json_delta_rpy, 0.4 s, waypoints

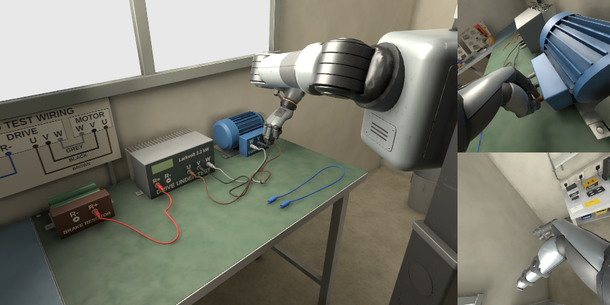R 450 -306 566, 76 52 -39, 42 -85 -32, 96, tips 17 -13 122, 29 106 123, 6 107 125, -18 107 121. L 590 215 55, 10 6 -99, 61 -79 2, 5, tips 17 -37 123, 25 -59 124, 6 -58 124, -14 -43 57. Base. Camera -474 517 566, 88 -11 -46, -14 -99 -3

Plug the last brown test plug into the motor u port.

{"right": {"position": {"x": 0.3, "y": 0.4, "z": 0.0}}, "left": {"position": {"x": 6.4, "y": 3.5, "z": -0.2}, "rotation": {"roll": 0.1, "pitch": -0.2, "yaw": 0.0}, "grip": 0.00, "thumb": {"thumb_x": 3.2, "thumb_y": -20.1, "thumb_z": -7.9}, "index": {"index_x": -1.0, "index_y": 11.9, "index_z": -4.0}, "middle": {"middle_x": 0.0, "middle_y": 9.4, "middle_z": -4.0}, "ring": {"ring_x": 0.1, "ring_y": 0.1, "ring_z": -0.6}}}
